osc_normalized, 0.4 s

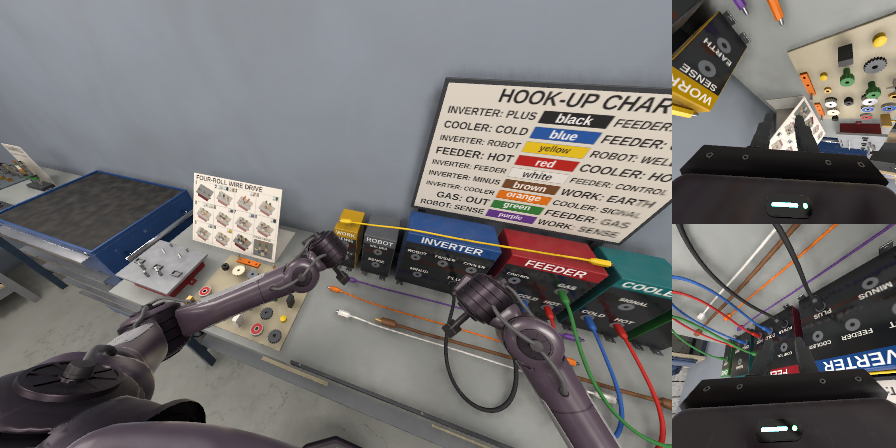R 522 -229 1102, 53 -39 -75, 59 81 0, 31. L 537 246 1089, 45 48 -75, -83 53 -16, 31. Base. Camera 136 27 1609, 71 24 -66, 32 -95 0

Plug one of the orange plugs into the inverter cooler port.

[-0.184, -0.242, 0.005, -0.002, -0.005, -0.184, 0.44, 0.156, -0.361, -0.317, -0.030, -0.008, 0.299, 0.44, 0.000, 0.000, 0.000]
